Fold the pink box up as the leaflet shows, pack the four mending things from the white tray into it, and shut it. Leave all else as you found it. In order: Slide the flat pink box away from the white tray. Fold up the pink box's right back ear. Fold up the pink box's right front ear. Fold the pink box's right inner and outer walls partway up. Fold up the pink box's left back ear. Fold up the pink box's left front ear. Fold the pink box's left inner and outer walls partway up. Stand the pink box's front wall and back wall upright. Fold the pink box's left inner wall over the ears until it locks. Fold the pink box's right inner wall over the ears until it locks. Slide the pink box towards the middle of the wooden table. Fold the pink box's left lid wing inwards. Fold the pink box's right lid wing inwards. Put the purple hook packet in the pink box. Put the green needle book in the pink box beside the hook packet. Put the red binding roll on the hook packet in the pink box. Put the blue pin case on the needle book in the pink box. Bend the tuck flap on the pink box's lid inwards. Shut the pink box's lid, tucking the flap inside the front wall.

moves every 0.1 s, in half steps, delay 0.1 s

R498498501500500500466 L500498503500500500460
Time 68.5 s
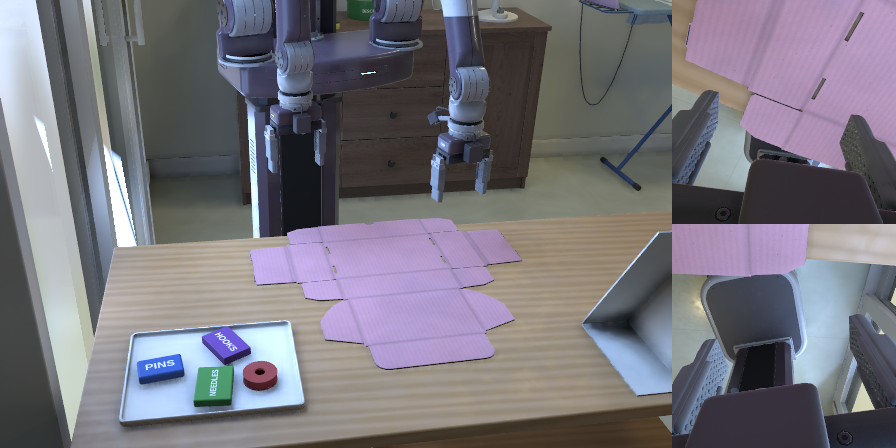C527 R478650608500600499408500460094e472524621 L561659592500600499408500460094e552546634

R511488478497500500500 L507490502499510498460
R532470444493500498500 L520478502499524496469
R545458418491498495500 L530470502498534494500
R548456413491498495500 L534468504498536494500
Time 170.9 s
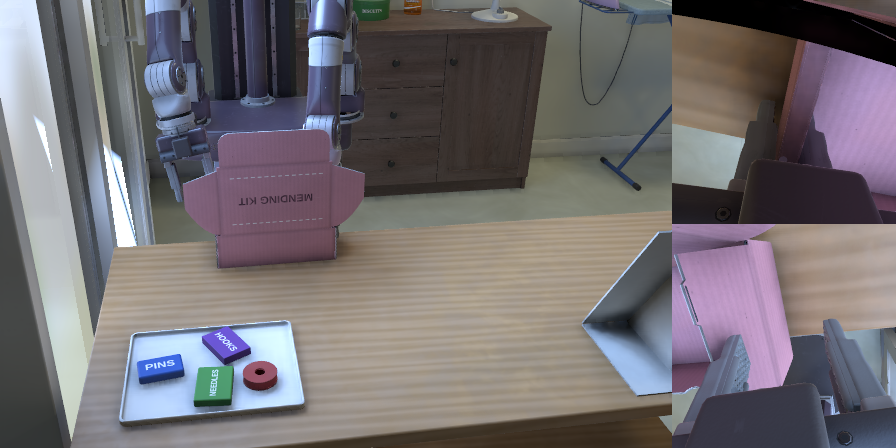C527 R432655582522596484403519484058e412550640 L494683593506600501402506483016e495569632

R554540510521496501500
R536552507523496500503
R519556505520496502500
R511548504510498512500
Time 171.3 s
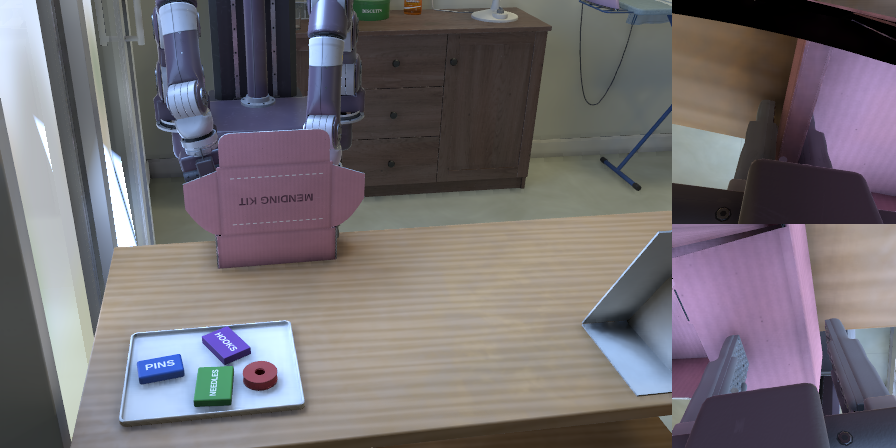C527 R441665583521598500404521484061e418556630 L495683593506600501402506483016e495569632

R505536503500498523494
R501530502494500525500
R500530500495500522496
R497530500497500518500
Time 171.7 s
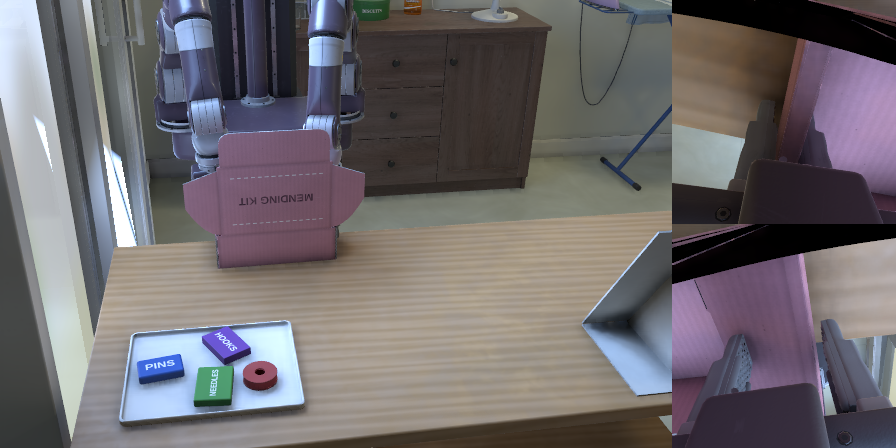C527 R442673584507600501402507484050e424562625 L495683593506600501402506483016e495569632

R494530499498500514497
R490530500497500512500
R489528499497500512493
R486518498498500510500
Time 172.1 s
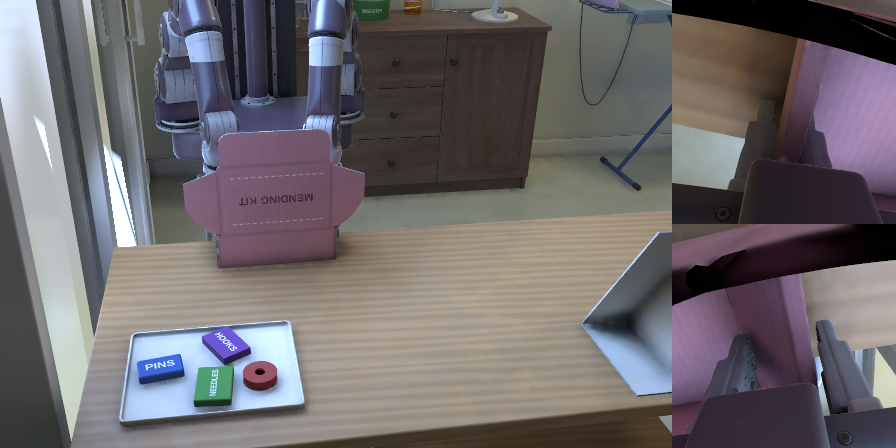C527 R441680583496600499401496484041e428566622 L495683593506600501402506483016e495569632

R486508498498500507483
R484500500
R484500500500500503490
R486498498499500506490
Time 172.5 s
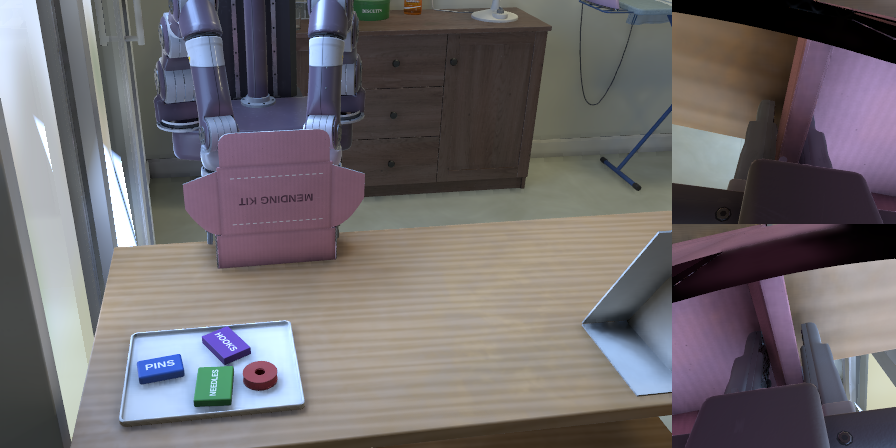C527 R439681583495600499402495483023e428567621 L495683593506600501402506483016e495569632

R490496500499500506490
R494496499499500506490
R497494500499502506492
R497494500500502503493
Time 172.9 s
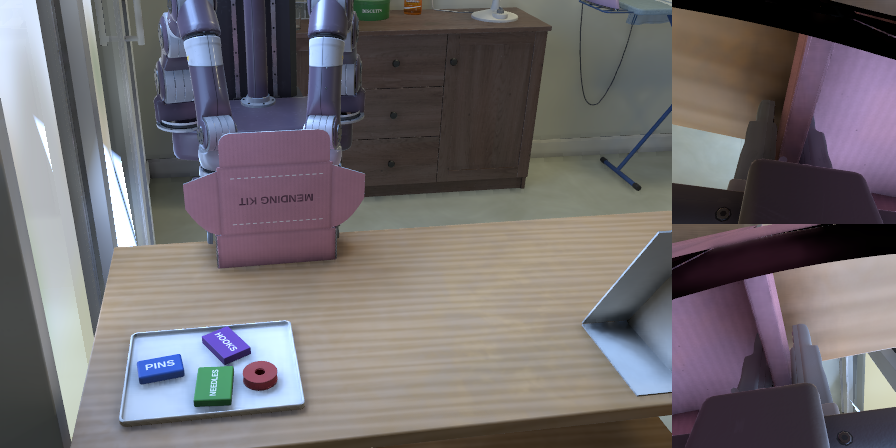C527 R438681583494600499402493483014e427567621 L495683593506600501402506483016e495569632

R497496500500500503493
hold
R496498501
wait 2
R496504501500500503507
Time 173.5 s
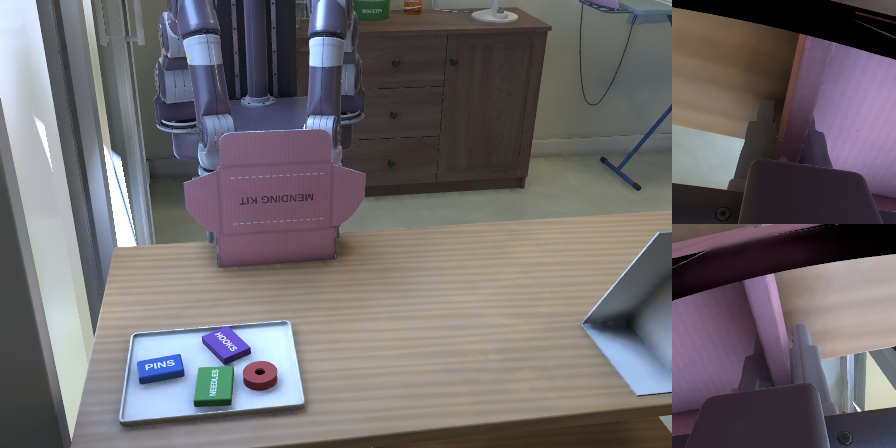C527 R438680583494600499402494483014e427566621 L495683593506600501402506483016e495569632

R496508501500500500500
R497512500500500500500
R498516501
R497514500500502500507
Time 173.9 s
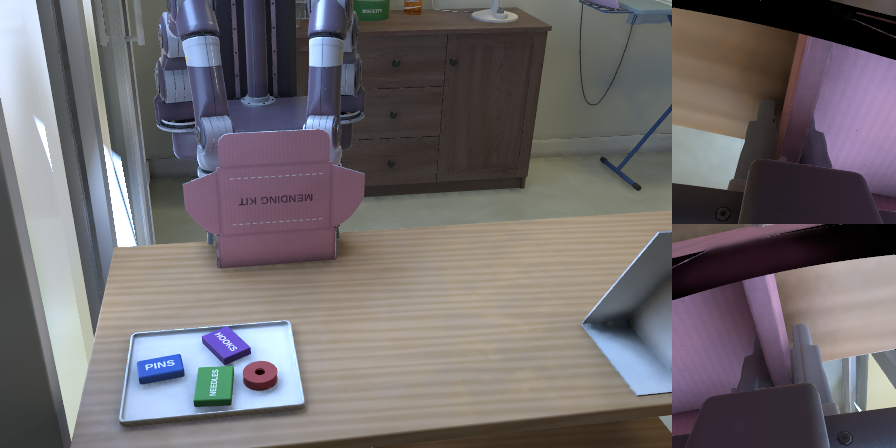C527 R438681583496600499402495483015e427567621 L495683593506600501402506483016e495569632

hold
R496512501
hold
R496510501501500502500
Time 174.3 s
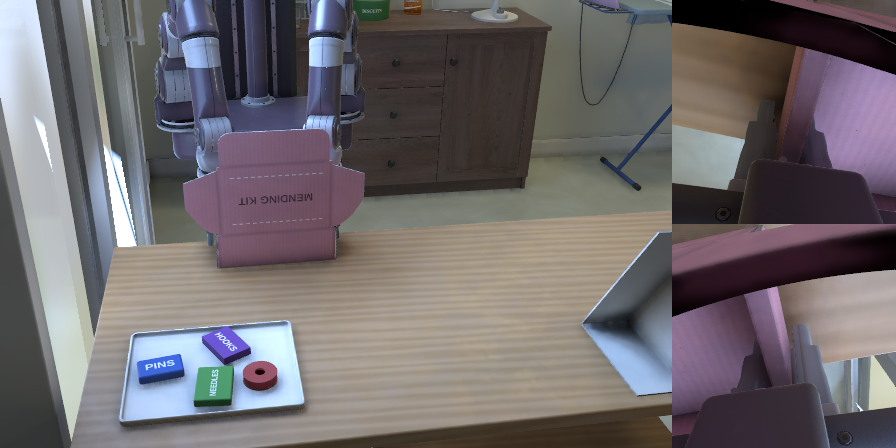C527 R438682583496600499401496484015e427567620 L495683593506600501402506483016e495569632

hold
hold
R503506503 L507506505
R511502504 L514508504
R533502507 L536508510
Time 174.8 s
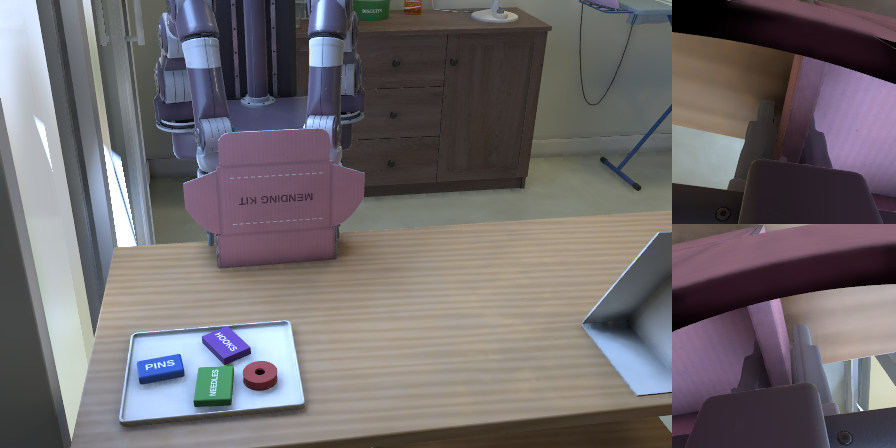C527 R438682583496600499401496484014e427567620 L495683593506600500402506483016e495569632

R554502510 L557508513
R564502513 L567508516
R561502512 L564508516
R539502507 L542508510
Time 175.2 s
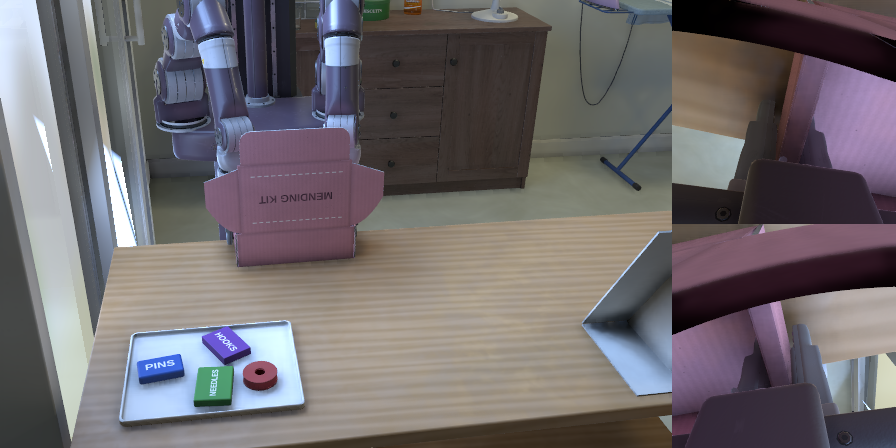C527 R449682585496600499401496484014e432568621 L506683594506600500402506483016e501568633

R515502503
hold
hold
B503502500
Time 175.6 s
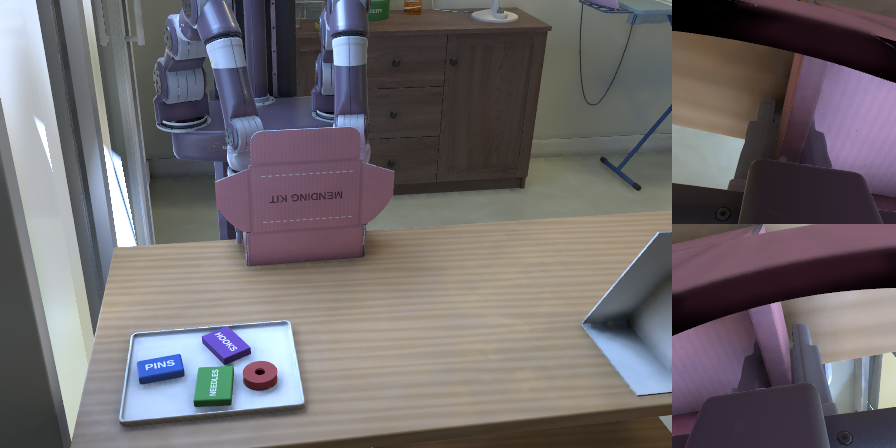C527 R453682585496600500401496484014e435569622 L509683595506600500402506483016e504568633

B511508500
B523516500
L509506498 B535524500
B544530500
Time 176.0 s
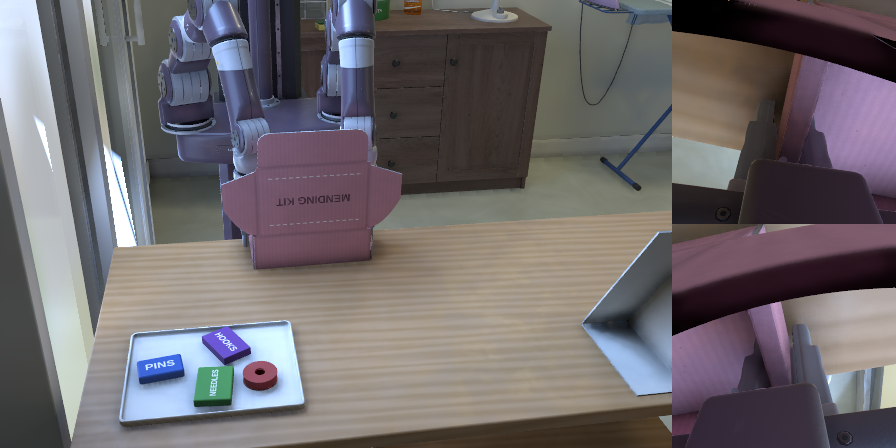C527 R458682580497600500401497483014e439569618 L514683590507600500402507483016e508568629

B548533500
B549533500
B546531500
B541527500
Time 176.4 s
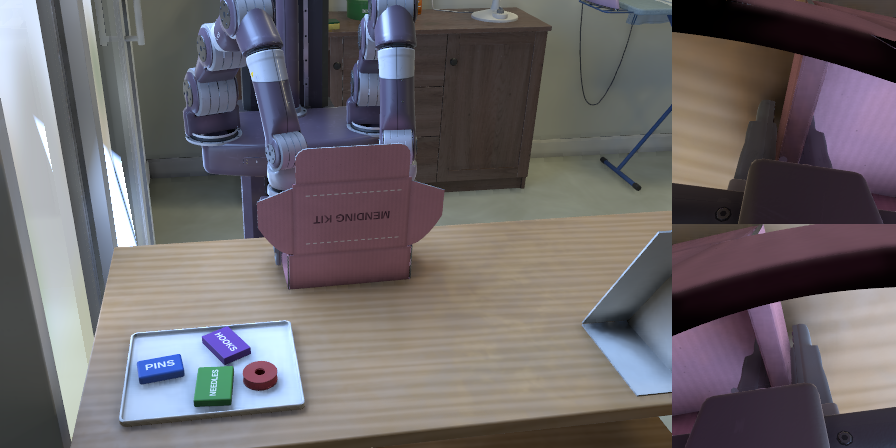C527 R476682562496600500401496483014e456569601 L532683572506600500402506483016e525568612

B531521500
B520514500
hold
L498506504
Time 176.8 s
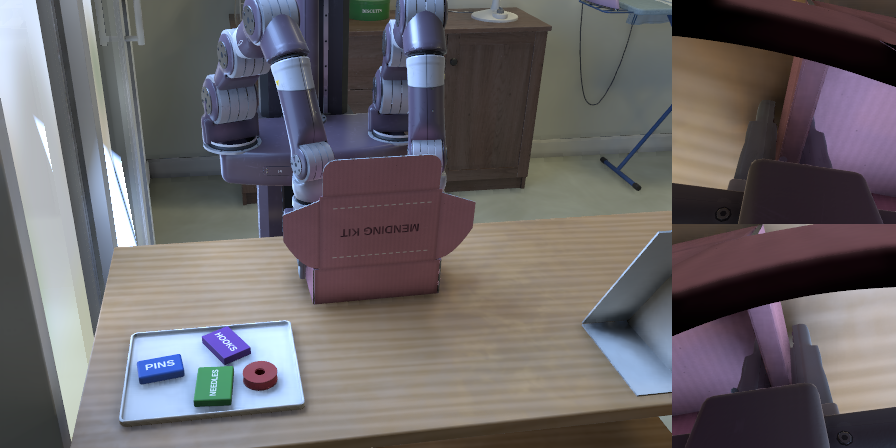C527 R486682551496600500401496483014e468569589 L543684561506600501402506483016e537568600

hold
hold
hold
R500504500500500500490 L500494500500500500523
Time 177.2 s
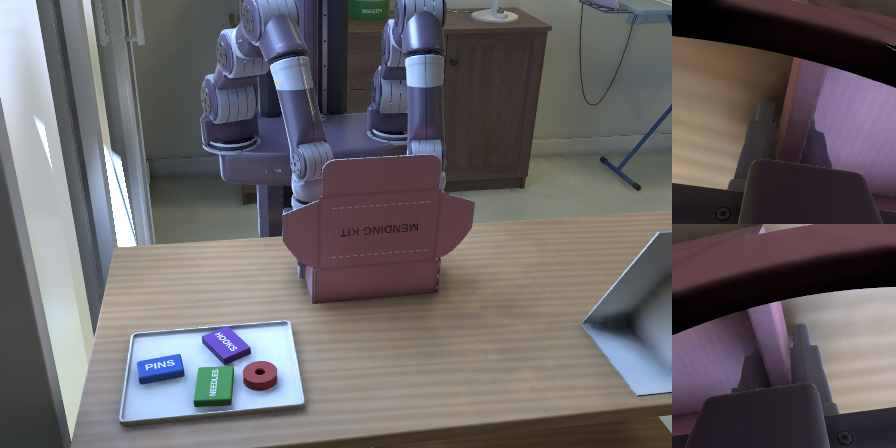C527 R486682552496600499401496483014e468569589 L542684562506600501402506483016e537568600

R500506500 L500482500498500501500
R498510501 L506448501492500509500
R497512500 L510418502485500520500
R497514500 L516408497480500526500
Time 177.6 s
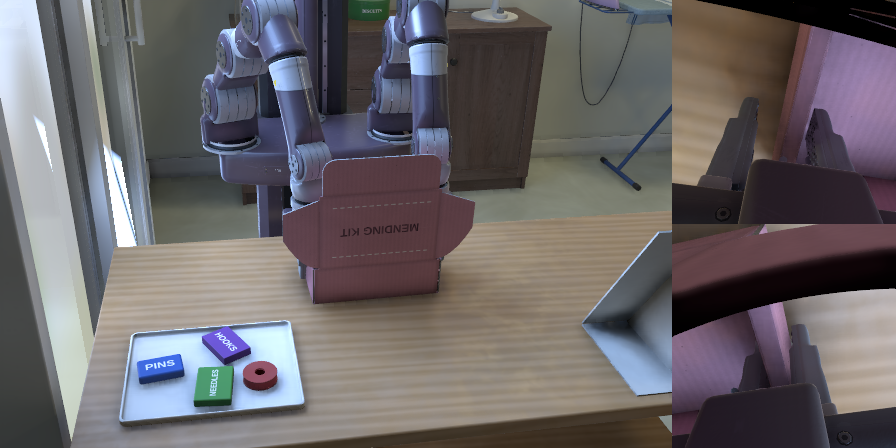C527 R486682552498600500401498483013e468569588 L543676562501600497401500483039e538565603

L525416493478498528500
L540440486478498528500
L555460479477496526500
L564474474477494526500
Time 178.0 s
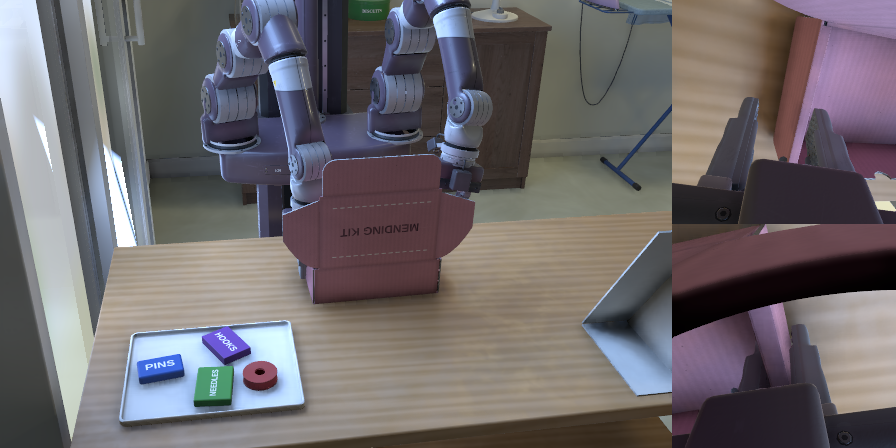C527 R486682552498600500402498483013e468569588 L550661560481596481404478484039e545555616

L566482470479494525462
L556486448478494523500
L542490425478492518500
L528492411480492513500
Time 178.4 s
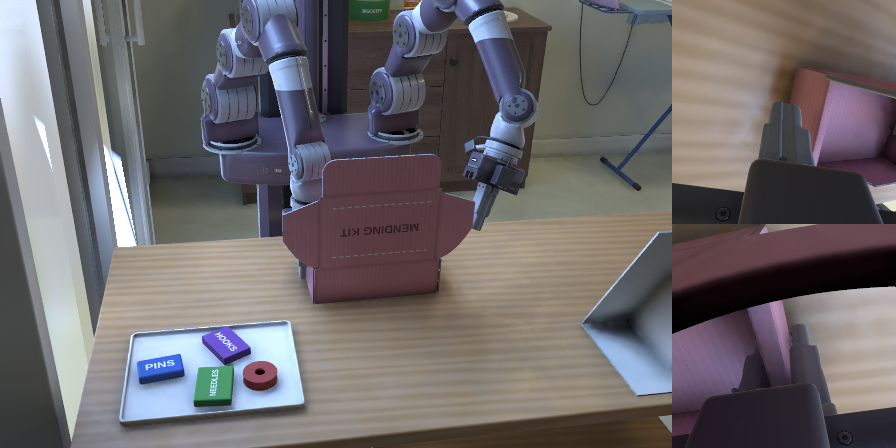C527 R486682552498600499401498483013e468569588 L563657551465587465410458485000e557559616

L512494406483492511500
L475496420492498512500
L443496448502502512500
L451494490503502507500
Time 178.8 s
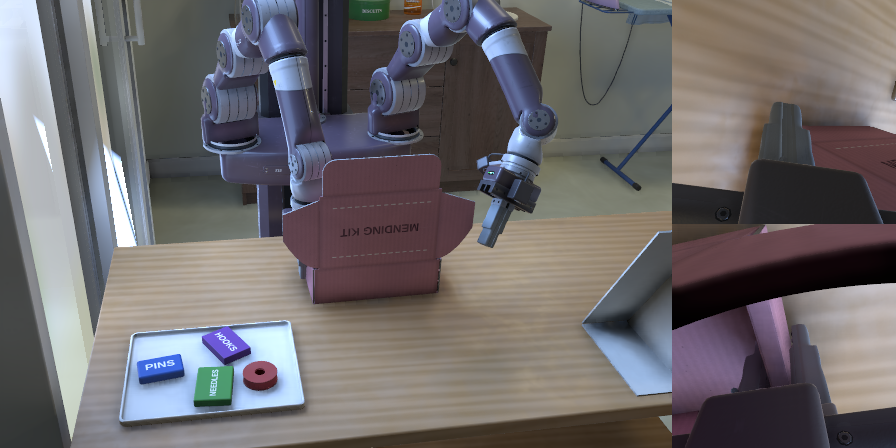C527 R486682552498600499401498483013e468569588 L562656534458580457415449486000e561567608

L474496528501502502500
L489498553503502497500
L488502558505502496500
L478504559508504494500
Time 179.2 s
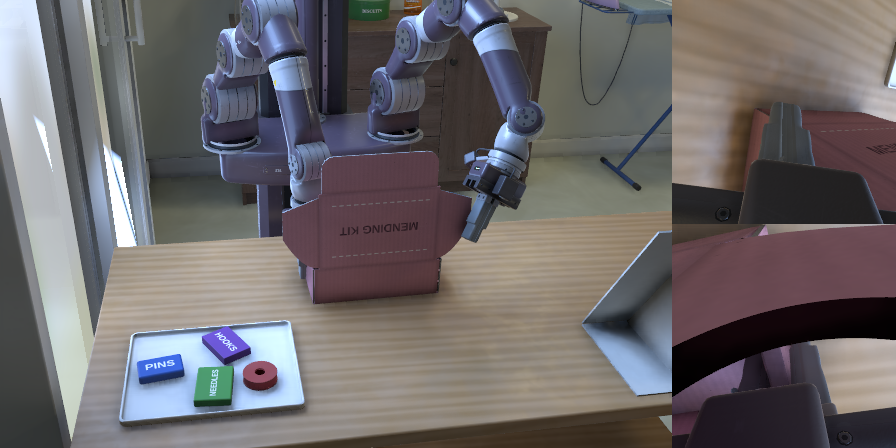C527 R486682552498600499401498483013e468569588 L557655540457581459416448486000e558564609

L463508556511506491500
L447502543512506490500
L437498527512504486500
L433496510507502484500
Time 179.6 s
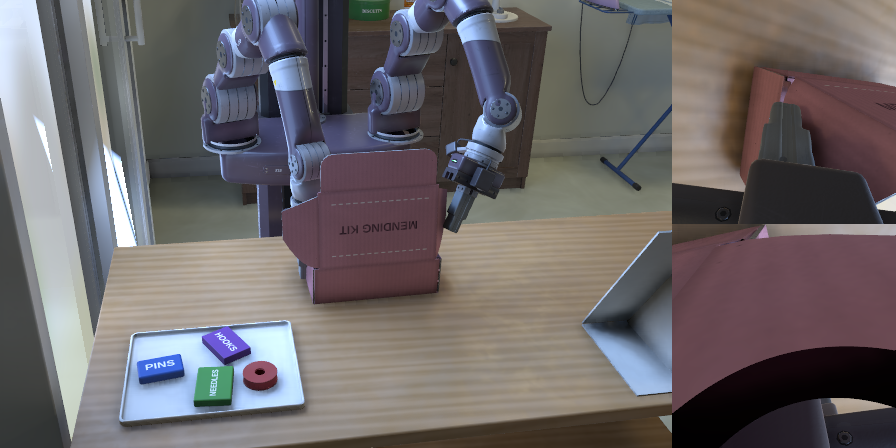C527 R486682552498600499402498483013e468569588 L549656550462586466412455485000e553559615

L435494493503500482500
L440498474499500483500
L446500461497500487500
L469500471
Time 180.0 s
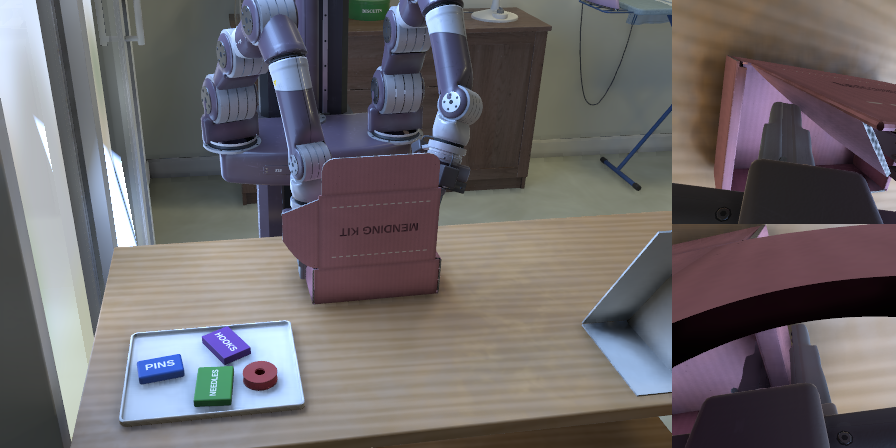C527 R486682551498600499401498483013e468569588 L536656548474591467407468484000e543555616

L490500488
L499500496
hold
hold
hold
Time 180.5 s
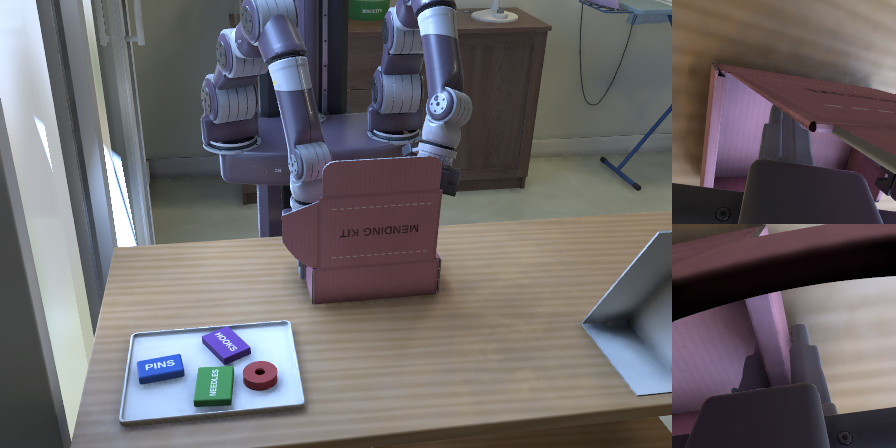C527 R486682551499600499401498483013e468569588 L533656545475591467406469485000e540556614

hold
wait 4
L520498522501500504500
L536498548505502509500
L529500569507502505500
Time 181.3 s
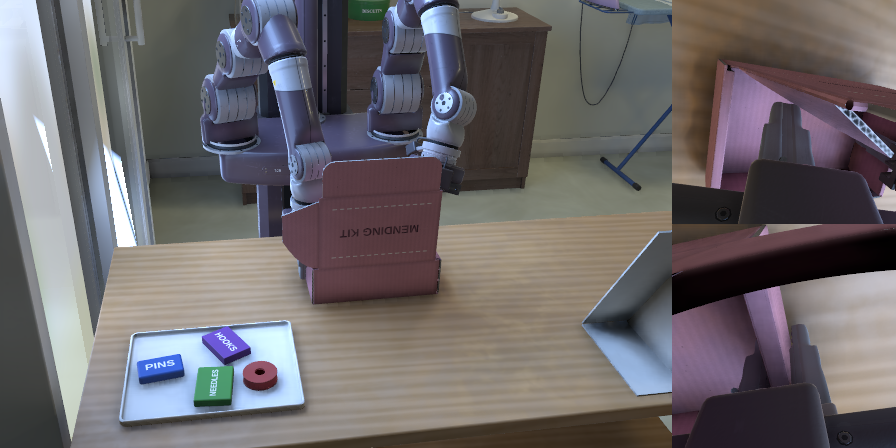C527 R486682551499600499401498483013e468569588 L536656548473591467407467484000e541556615

L516502577509504498540
L508502571508514494540
L508504555505524493540
L511506532499530493540
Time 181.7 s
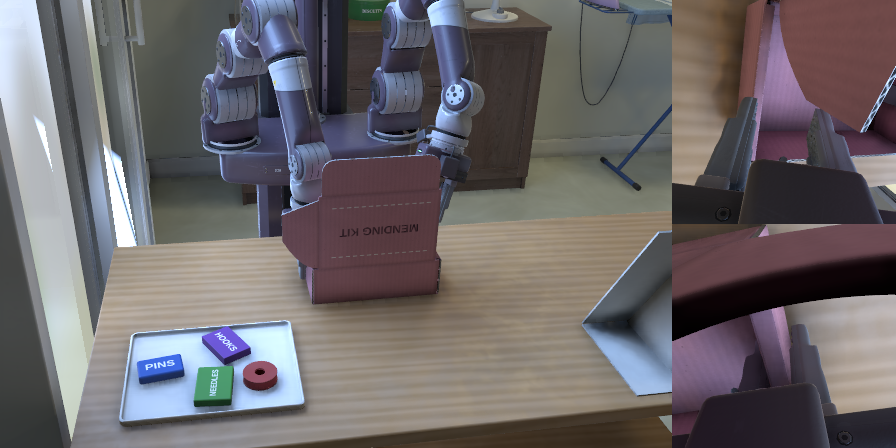C527 R486682551499600499401498484013e468569588 L540656563472592473406469490054e543552623

L511506514497536493500
L511504504495538494500
L511504501493536495500
L510504500493536495500
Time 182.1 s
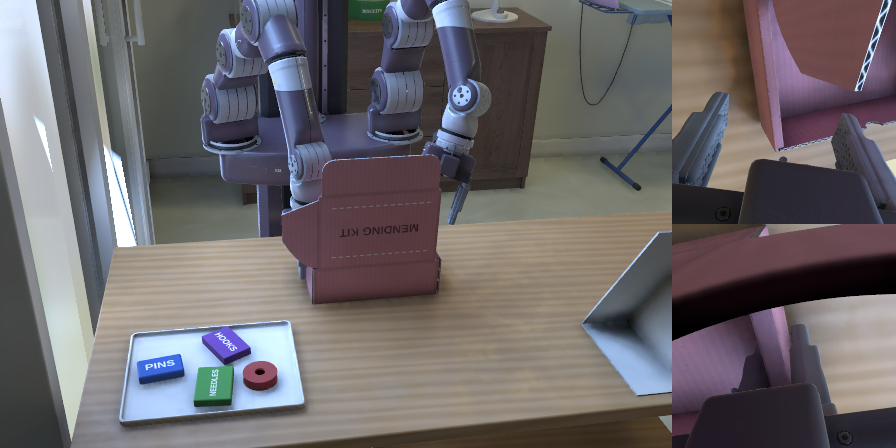C527 R486682551499600499401498483013e468569588 L543657566470593478405473516081e545552623

L510504500493536495500
L510504500493536495500
L508504501493536495500
L506504501493536495500
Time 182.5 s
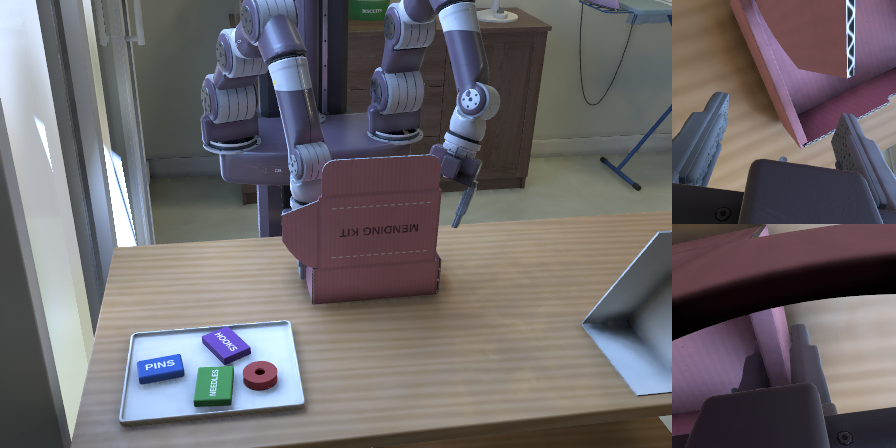C527 R486682551499600499401498483013e468569588 L545658566468593481412478542081e547554621

L504504499492536496500
L503506497492536496500
R497512503501500504525 L502506496492536496500
R497506503 L500506497490536498500
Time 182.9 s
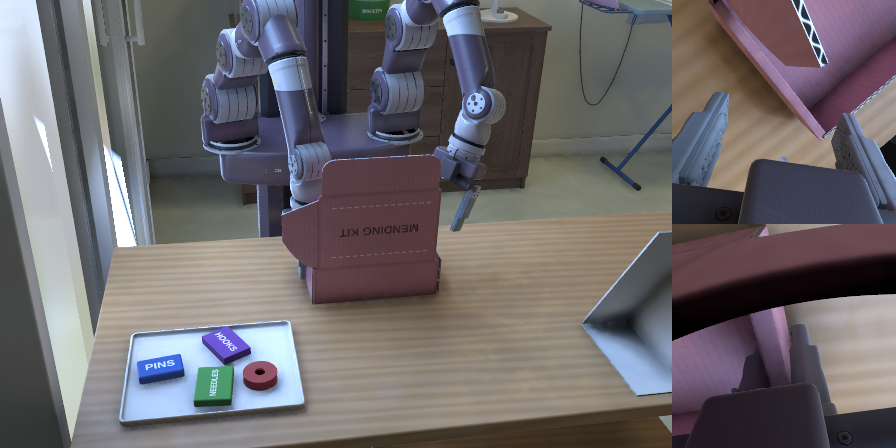C527 R486682551499600499401498483013e468569588 L546660566466593485426484566081e548556619

R497492503500500503500 L499504498490536498500
R495450504497500493500 L497504500492536499500
R488416504492502481500 L496504501492536499500
R482408497489502473500 L496504501489536499500
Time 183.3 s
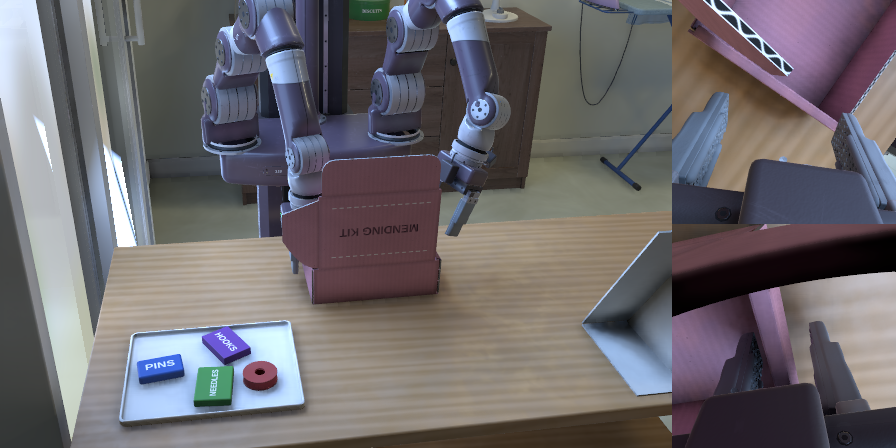C527 R485676552502600498401502484038e466566590 L546661565464592489447490584081e549557617

R476416489486502470500 L496506498489536499500
R466440476488504469500 L497508497492536499500
R454462468489504468500 L497512497492534499500
R446476459489504468500 L495522497492526499500
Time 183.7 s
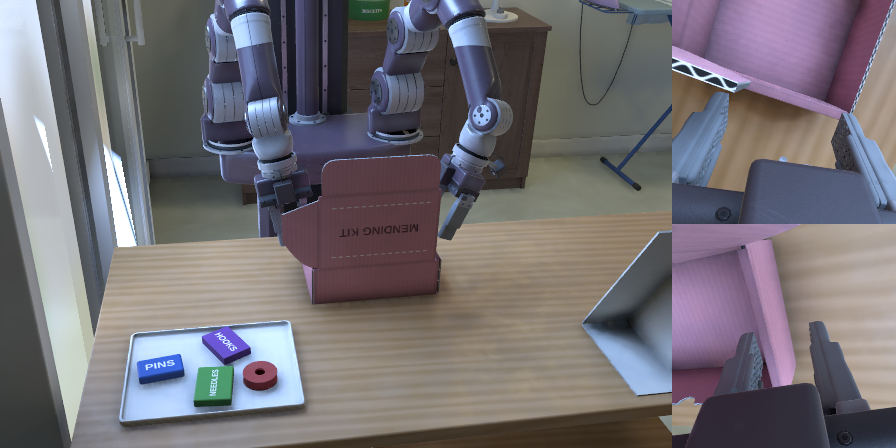C527 R478660547527595487404525485038e450554600 L545663564462592493475497597081e551560614

R446482451488506469462 L494530499494518499500
R463486435485506471500 L493530501497510500500
R485488417483508475500 L493526501
R505490407485508481500 L496516501
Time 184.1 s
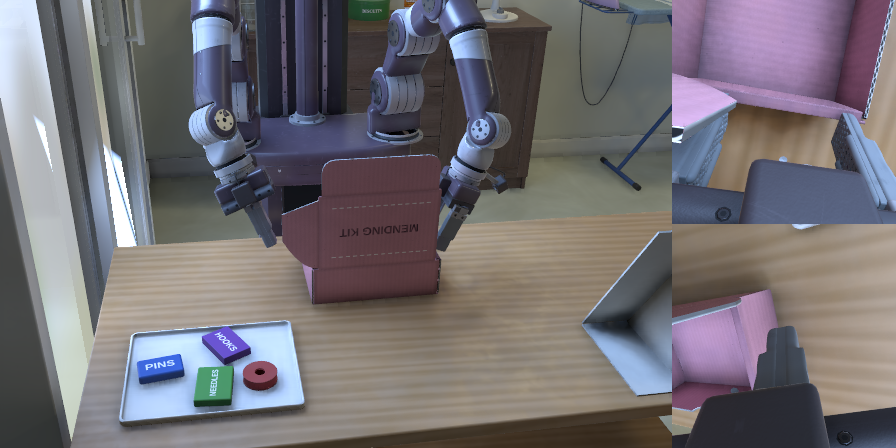C527 R469657535544587478410541486000e443556597 L544668564461592494484500599080e551563611

R519494408489506483500
R550496434497502487500
R571496471504498489500
R549496507505496493500
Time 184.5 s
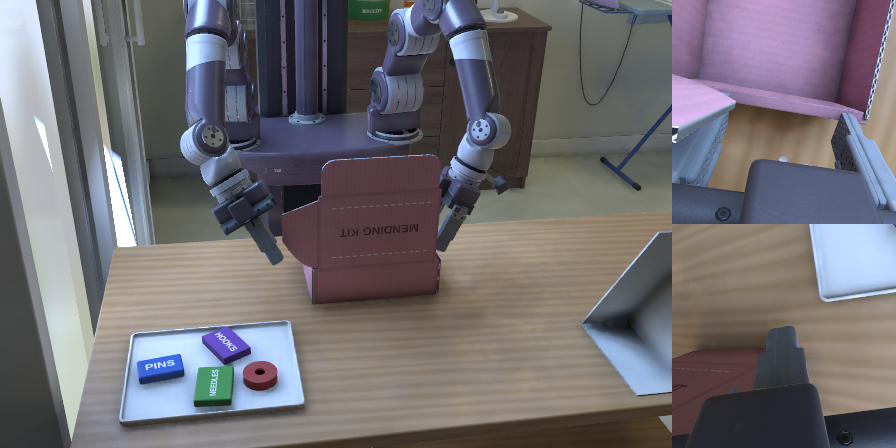C527 R476656519553581473415551486000e442563588 L544668564460592493484501599080e552563610

R512496534504498499500
R493496552503498503500
R493500562504498505500
R503506564506496508500
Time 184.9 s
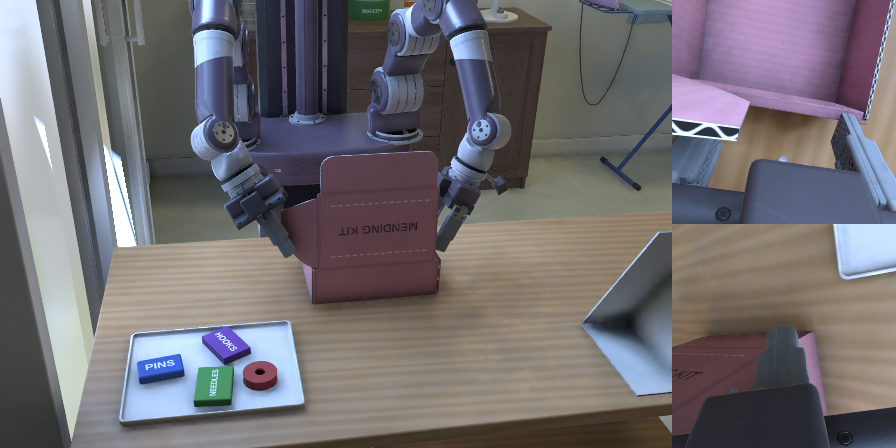C527 R479655527553581475415552486000e444562590 L544668564460592493484501599080e552563610

R516508564507494512500
R534504558507494515500
R549498548505496516500
R561494531499498518500
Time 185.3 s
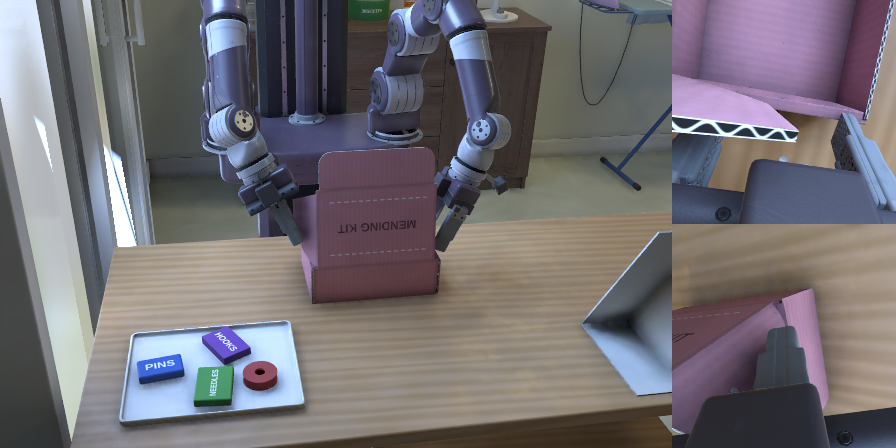C527 R483657539546586480411544486000e447557597 L544668564460592493485501599080e552563610

R564494516497500518500
R565498494494500515500
R563504480493500511500
R541502480
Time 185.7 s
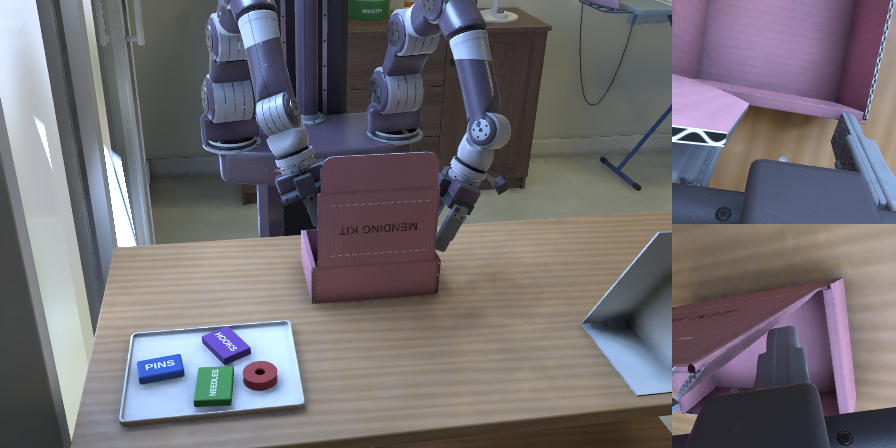C527 R496656541535591477407532485000e456555601 L544668564460592493484501599080e552563610

R515500490498500501500
R503498497
hold
hold
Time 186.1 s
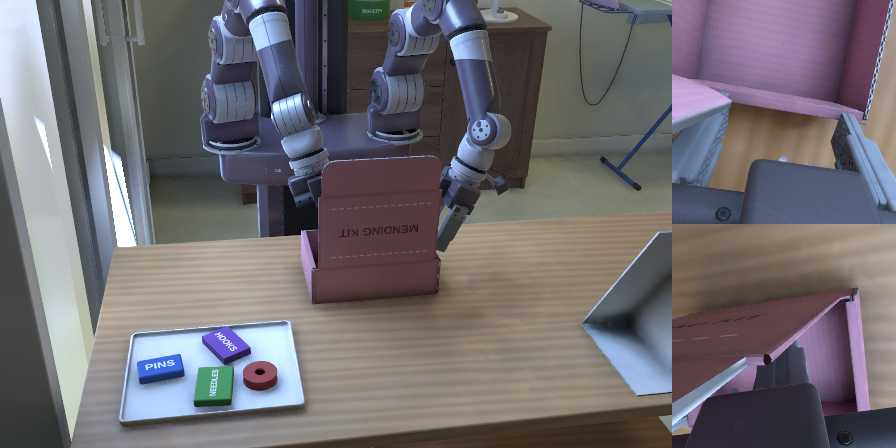C527 R500656540534591476406531485000e459557599 L544668564460591493484501599080e552563610

hold
hold
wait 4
R466498528505498496500
R435498557509496495500
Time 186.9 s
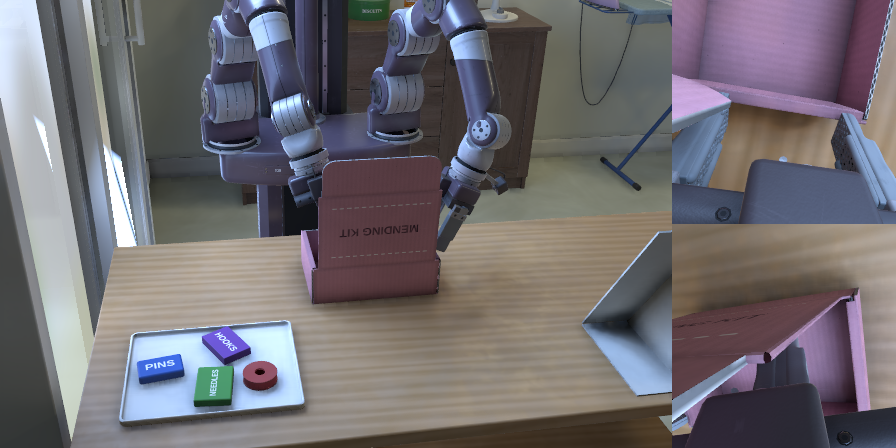C527 R499656540534591476406531484000e459557599 L544668564460591493484500599080e552563610

R429502578511494504500
R436508580510492515540
R434512553506486523540
R428516519503482529540
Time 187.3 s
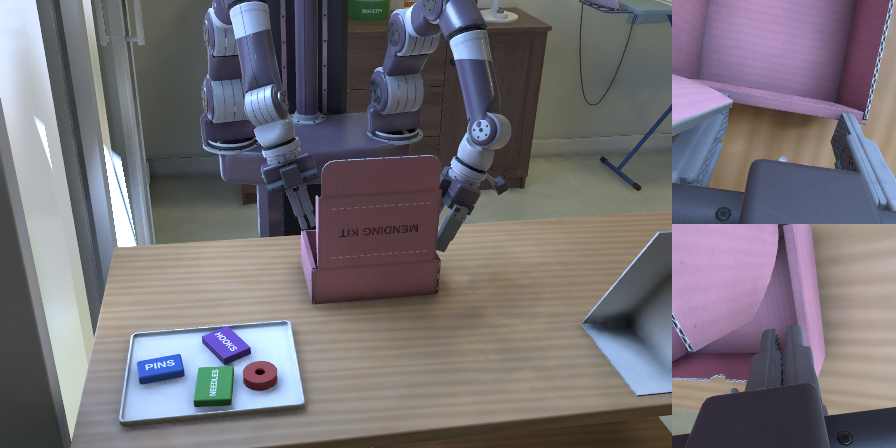C527 R485657555530594484406527482021e452552607 L544668564460591493484501599080e552563610

R423518497499480531533
R425518483498480532500
R432520460497478528500
R440522435498478520500
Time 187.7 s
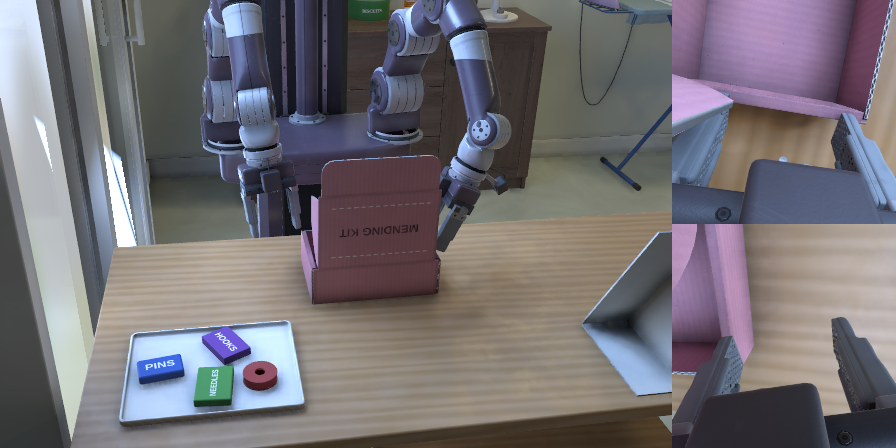C527 R469660554512598486406507467069e450551606 L544668564460591493484501599080e552563610

R453522412499482511500
R464522401498484504500
R469522397498484501500
R470522396497486500500
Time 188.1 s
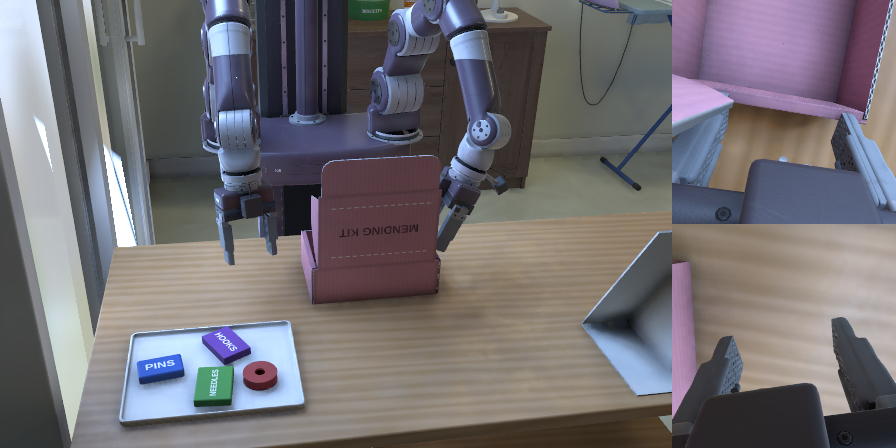C527 R460665535508599487411501454069e448559594 L544668564460591493484501599080e552563610

R470522396497486500500
R470522396497486500500
R470522396496484501500
R472522402496486501500
